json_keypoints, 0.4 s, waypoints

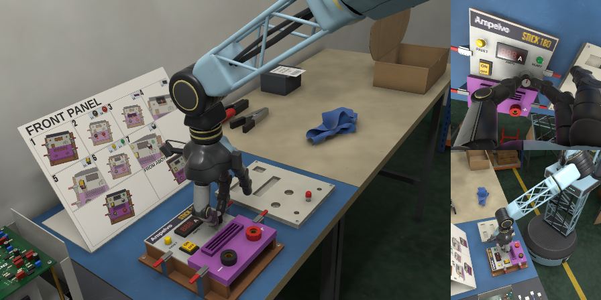R 806 126 80, -1 -4 -100, -21 -98 4, 15, tips 0 -20 176, 30 95 176, 0 19 178, -30 95 176. Camera 592 814 621, 23 -85 -48, -97 -22 -7
{"arm": {"points": [806.8, 131.0, 200.2, 809.6, 143.3, 79.6, 802.4, 109.0, 81.0], "thumb": [0.0, -19.8, 175.7], "index": [30.3, 94.8, 176.5], "middle": [0.0, 18.6, 177.6], "ring": [-30.3, 95.1, 176.1]}}

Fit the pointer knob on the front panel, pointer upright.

{"arm": {"points": [806.9, 131.3, 197.0, 808.3, 136.4, 76.7, 803.9, 116.4, 77.6], "thumb": [0.0, 6.3, 163.2], "index": [30.3, 95.3, 175.7], "middle": [0.0, -20.0, 157.0], "ring": [-30.3, 95.7, 175.8]}}
